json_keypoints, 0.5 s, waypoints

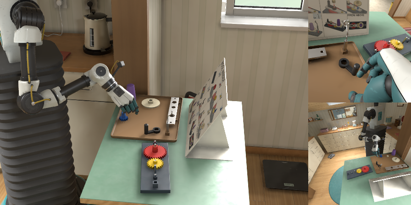R 370 -381 98, 37 8 -92, 31 -95 4, 18, tips 15 24 124, 15 70 125, 7 44 74, -10 40 66, -22 39 60. Base. Camera -223 -1996 1130, 34 80 -50, 92 -39 0
{"arm": {"points": [325.6, -390.4, 208.6, 364.5, -362.7, 96.9, 376.2, -398.5, 98.4], "thumb": [15.1, 23.9, 124.2], "index": [15.0, 69.6, 125.2], "middle": [6.6, 43.6, 74.4], "ring": [-10.0, 40.3, 66.4], "little": [-21.7, 38.8, 59.9]}, "base": [0.0, 0.0, 0.000]}

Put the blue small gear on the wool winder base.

{"arm": {"points": [316.5, -323.5, 189.8, 344.0, -283.7, 78.4, 366.6, -313.2, 79.7], "thumb": [15.4, 23.4, 124.3], "index": [14.7, 69.9, 124.9], "middle": [6.5, 43.2, 74.7], "ring": [-10.0, 40.2, 66.2], "little": [-20.9, 38.7, 59.9]}, "base": [0.5, 0.5, 0.000]}
